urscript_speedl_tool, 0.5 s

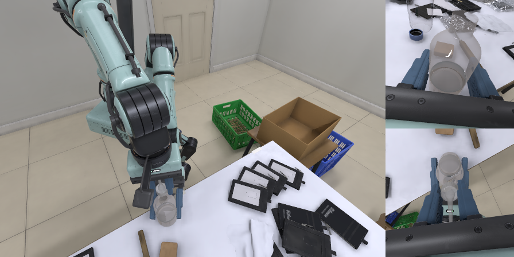R -70 384 211, 0 100 0, -98 0 -19, 26. L -69 492 197, 2 29 -96, -100 0 -2, 57. Camera 535, 0 68 73, 100 0 0

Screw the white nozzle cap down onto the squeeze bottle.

speedl(in_tool([0.003, 0.000, 0.038, 0.00, 0.00, 0.02]), a=5) # right
rq_move(255) # right
speedl(in_tool([0.000, 0.000, 0.000, 0.00, 0.00, 0.00]), a=5) # left
rq_move(126) # left
